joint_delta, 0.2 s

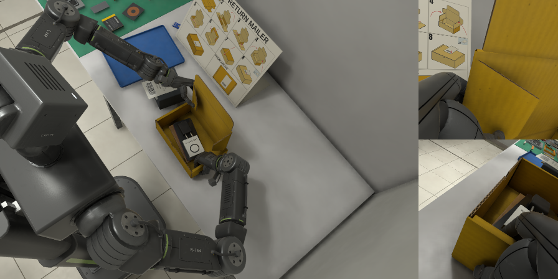R joints 40 38 -69 87 90 -65 -53, 393 -111 772, -27 -6 -96, -2 100 -6, 4, tips 14 32 103, 16 48 104, 4 48 103, -10 47 102, -23 48 92. L joints 60 52 -96 101 12 -3 121, 504 72 893, -7 -82 -56, -100 9 -1, 18, tips 13 -26 103, 17 -56 105, 4 -58 105, -11 -55 102, -23 -57 92. Torso joints 761. Base. Camera 121 -323 1934, 30 23 -93, 79 -60 11

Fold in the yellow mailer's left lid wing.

R496494497485500502493496t503525487i501487494m499496498r500496499l500500500 L483496522504497479501488t500492498i500505499m500503500r501503499l500502500
